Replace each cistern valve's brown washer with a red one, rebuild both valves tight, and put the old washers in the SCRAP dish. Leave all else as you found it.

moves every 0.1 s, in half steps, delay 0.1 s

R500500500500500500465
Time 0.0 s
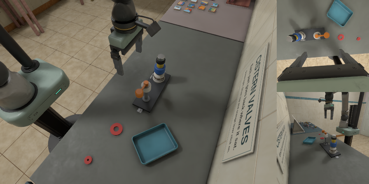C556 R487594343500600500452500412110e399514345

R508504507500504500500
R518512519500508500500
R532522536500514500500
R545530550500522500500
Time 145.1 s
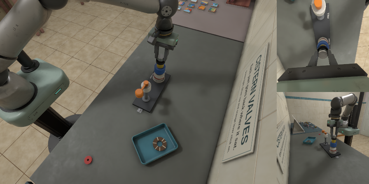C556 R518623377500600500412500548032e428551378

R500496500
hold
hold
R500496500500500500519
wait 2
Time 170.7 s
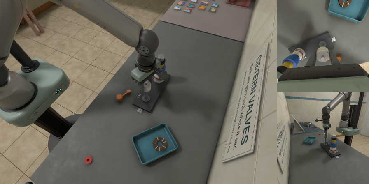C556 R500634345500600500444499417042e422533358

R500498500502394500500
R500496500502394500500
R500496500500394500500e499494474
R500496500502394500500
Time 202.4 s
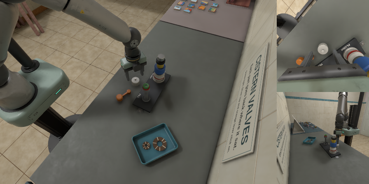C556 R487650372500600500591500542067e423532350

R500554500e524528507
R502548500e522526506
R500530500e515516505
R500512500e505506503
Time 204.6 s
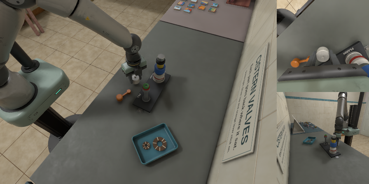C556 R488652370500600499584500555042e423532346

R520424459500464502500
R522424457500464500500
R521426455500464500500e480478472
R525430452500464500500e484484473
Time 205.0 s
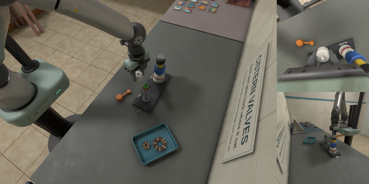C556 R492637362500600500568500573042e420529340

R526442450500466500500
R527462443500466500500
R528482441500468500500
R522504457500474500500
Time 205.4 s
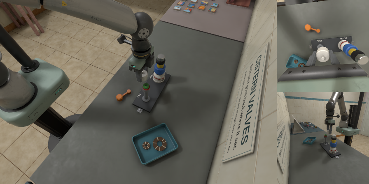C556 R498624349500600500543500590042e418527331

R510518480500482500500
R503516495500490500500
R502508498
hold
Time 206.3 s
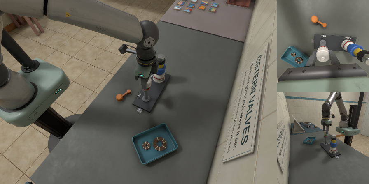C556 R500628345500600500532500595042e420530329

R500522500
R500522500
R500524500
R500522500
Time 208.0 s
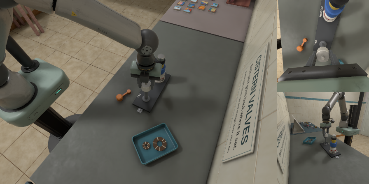C556 R500634345500600500592500461042e422530343

R498506500500608500500e500504537
R498504500500608500500
R498504500500608500500
R498504500500608500500
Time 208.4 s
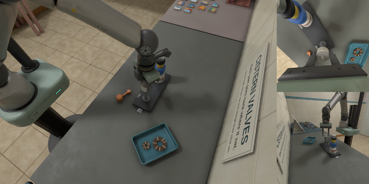C556 R500634345500600500536500407042e422531351

R498504500500608500500
R498504500500608500500
R498504500500608500500e502510538
R498504500500608500500
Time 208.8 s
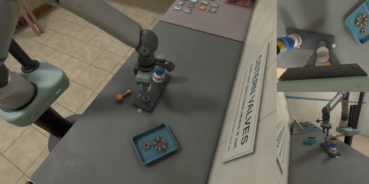C556 R500634345500600500457500410042e422533358

R498504500500608500500
R498504500500608500500
R498504500500608500500
R498504500500608500500
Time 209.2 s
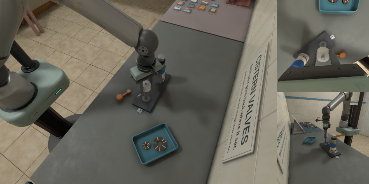C556 R500634345500600500409500459042e422534363

R498504500500608500500e502518538
R498504500500608500500
R498504500500608500500
R500504500500608500500
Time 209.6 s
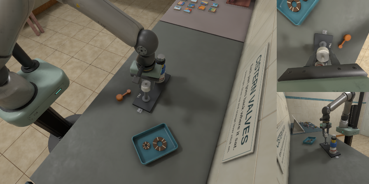C556 R500634345500600500412500547042e422538372

R500504500500608500500
R500502500500602500500e503524534
R500502500500564500500
hold
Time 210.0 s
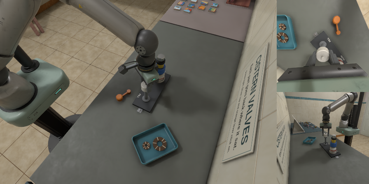C556 R500634345500600500461500592042e423542377

hold
hold
R500502500500500500510
R500502500500500500509
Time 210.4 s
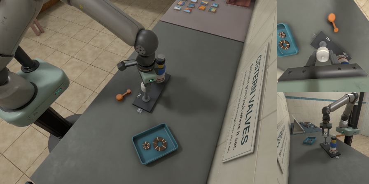C556 R500634345500600500470500595042e423543378

hold
hold
R500500502500476500500
R500500502500434500500
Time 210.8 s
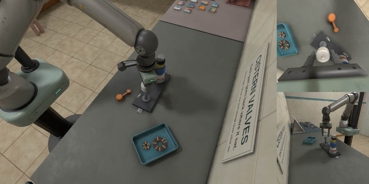C556 R500635345500600500470500596052e423543378

R500498498500404500500
R500500498500394500500
R500500500500394500500
R500500502500394500500e498484472
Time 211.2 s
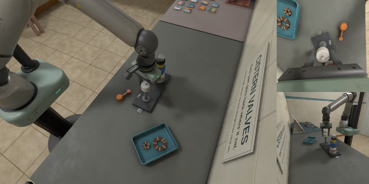C556 R500635345500600500414500551051e422538370

R500498500500394500500
R500500500500394500500
R500500500500394500500
R500500500500394500500
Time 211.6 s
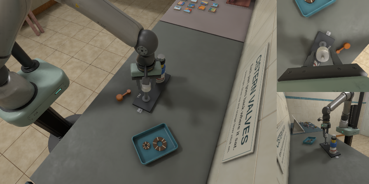C556 R500635345500600500404500473051e422534363

R500500500500394500500e500490471
R500500500500394500500
R500500502500394500500
R500498498500394500500
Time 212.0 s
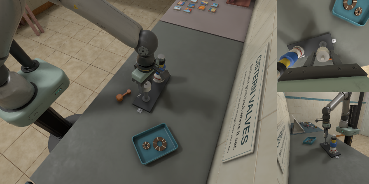C556 R500634345500600500453500412051e422532356

R500500498500394502500
R500500500500394500500
R500500502500394500500e499496476
R500500500500394500500
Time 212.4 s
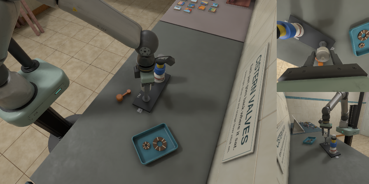C556 R500634345500600500531500405051e422531349

R500500500500394500500
R500500498500394500500
R498500500500394500500
R500500502500394500500
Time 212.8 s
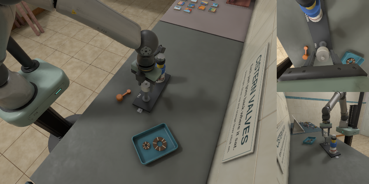C556 R500634345500600500585500448051e422530344

R500500500500392500500
R500500500500394500500e501502475
R500500500500394500500
R500500500500394500500
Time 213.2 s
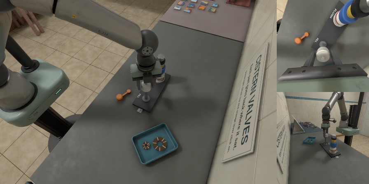C556 R500634345500600500594500535051e422531336

R500500498500394500500
R500500500500394500500
R500500502500418500500
R500500500502462500500
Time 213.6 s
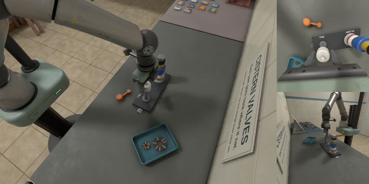C556 R500634345500600500541500591051e423532330

R500500500
R500500500500500500500
R500500500500500500460
R500500500500500500460
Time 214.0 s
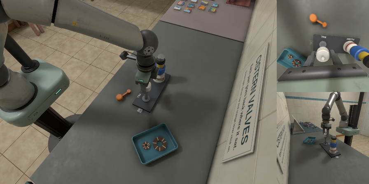C556 R500634345500600500532500595051e423532329

R500500500500500500460
R500500500500500500490
R500500500500524500490
R500500500500568500490
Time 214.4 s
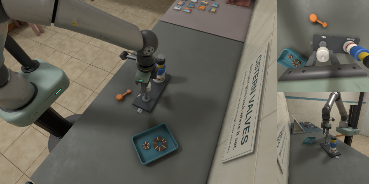C556 R500634345500600500534500594042e423532329

R500500500500596500500
R500500500500606500500e498494539
R500500500500608500500
R500500500500606500500
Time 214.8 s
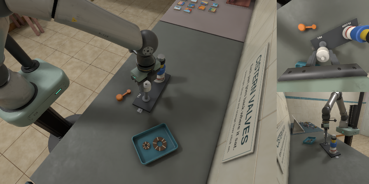C556 R500634345500600500582500557042e422531335

R500500500500606500500
R500500500500606500500
R500500500500606500500
R498500500500608500500
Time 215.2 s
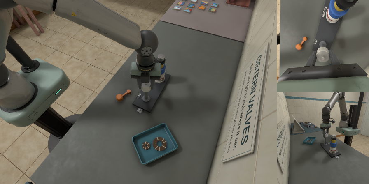C556 R500634345500600500598500480042e422530342

R498500500500606500500
R498500500500606500500e499504535
R498500500500606500500
R498500500500606500500
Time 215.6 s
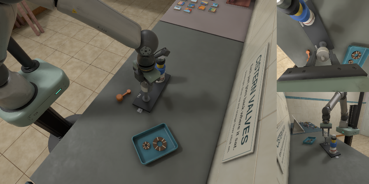C556 R501634345500600500544500410042e422531350

R498500500502606500500
R498500500500606500500
R498500500500606500500e502508536
R498500500502606500500
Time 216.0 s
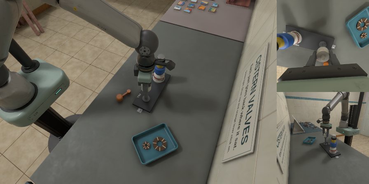C556 R501635345500600500466500406042e422533357

R498500500500606500500
R498500500500606500500
R498500502502606500500
R498500502500608500500
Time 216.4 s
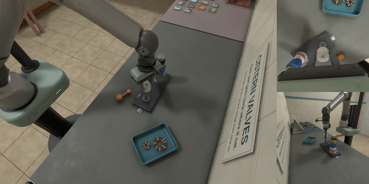C556 R500635345500600500409500459042e422535364

R498500502500608500500e500516539
R498502502500606500500
R498502502500606500500
R500500502500606500500
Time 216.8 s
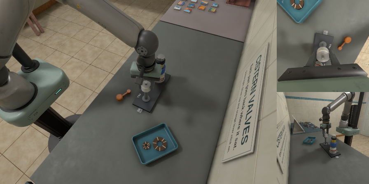C556 R500635345500600500408500538042e422538371

R500500502500606500500
R500502502500606500500e501522535
R500500502500582500500
R500500502500538500500
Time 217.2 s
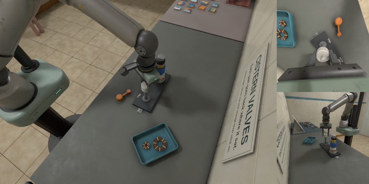C556 R500635345500600500462500592042e423543377

hold
hold
R500500500500500500510
R500500500500500500509
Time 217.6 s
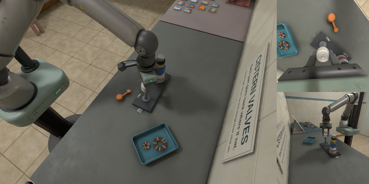C556 R500635345500600500471500596044e423543378

R500500500500492500500
R500500500500454500500
R500500500500414500500
R500500498500396500500
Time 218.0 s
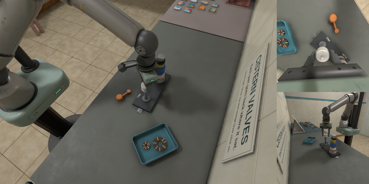C556 R500635345500600500457500590051e423542377

R500500500500394500500e498482472
R500500500500394500500
R500500500500394500500
R500500500500394500500
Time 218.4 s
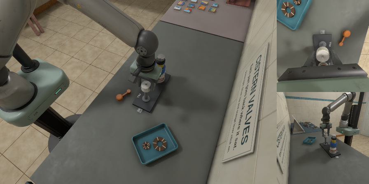C556 R500635345500600500403500524051e422537368

R500500500500392500500
R500500500500392500500e498488470
R500500500502394500500
R500500500500394500500
